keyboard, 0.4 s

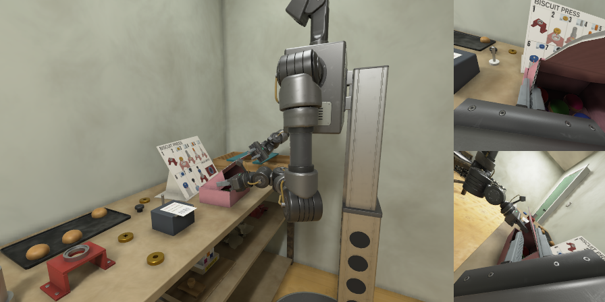R 120 247 1188, -50 0 -86, -54 -78 31, 26. L -42 336 1008, -86 26 44, 46 0 89, 2. Base. Camera 440, -1 18 98, 100 3 0

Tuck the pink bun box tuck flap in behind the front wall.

R> a20 r2 s17 q2 l1 x26 L> x2
